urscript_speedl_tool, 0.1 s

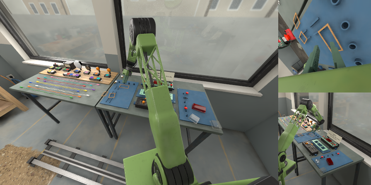R -162 595 813, -35 82 -46, 40 57 72, 33. Base. Head -16 42. Camera 1474, 0 67 74, 100 0 0

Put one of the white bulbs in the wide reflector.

speedl(in_tool([0.151, 0.077, 0.012, -0.37, 0.02, -1.67]), a=5)
rq_move(175)
set_base([0.000, 0.000, 0.00])
set_head([0.00, 0.00])
